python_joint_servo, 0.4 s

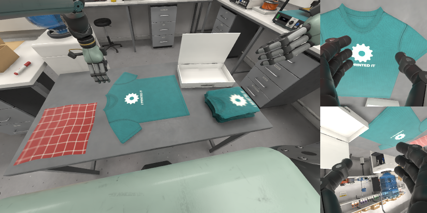R joints 34 115 -12 104 -67 53 -17, 431 -446 1118, 40 53 -75, -73 68 9, 72, tips 0 -46 145, 23 44 147, 0 44 147, -23 44 147. L joints 124 20 -127 75 -75 37 -41, 625 194 956, 0 0 -100, 100 0 0, 73, tips 0 46 145, 23 -44 147, 0 -44 147, -23 -44 147. Torso joints 601. Base. Head -10 55. Camera 125 -14 1317, 56 -10 -82, -17 -98 0
right.servo_j([0.591, 2.007, -0.202, 1.822, -1.171, 0.928, -0.291])
right.gripper.move(0.072)
right.move_thumb(0.000, -0.046, 0.145)
right.move_index(0.023, 0.044, 0.147)
right.move_middle(0.000, 0.044, 0.147)
right.move_ring(-0.023, 0.044, 0.147)
left.servo_j([2.165, 0.341, -2.214, 1.307, -1.317, 0.641, -0.709])
left.gripper.move(0.073)
left.move_thumb(0.000, 0.046, 0.145)
left.move_index(0.023, -0.044, 0.147)
left.move_middle(0.000, -0.044, 0.147)
left.move_ring(-0.023, -0.044, 0.147)
torso.move(0.601)
base.move(0.000, 0.000, 0.000)
head.move(-0.174, 0.961)

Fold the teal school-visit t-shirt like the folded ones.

right.servo_j([0.900, 1.815, -0.389, 1.831, -1.121, 0.956, -0.349])
right.gripper.move(0.073)
right.move_thumb(0.000, -0.047, 0.145)
right.move_index(0.023, 0.045, 0.147)
right.move_middle(0.000, 0.045, 0.147)
right.move_ring(-0.023, 0.045, 0.147)
left.servo_j([2.163, 0.342, -2.214, 1.308, -1.316, 0.638, -0.708])
torso.move(0.603)
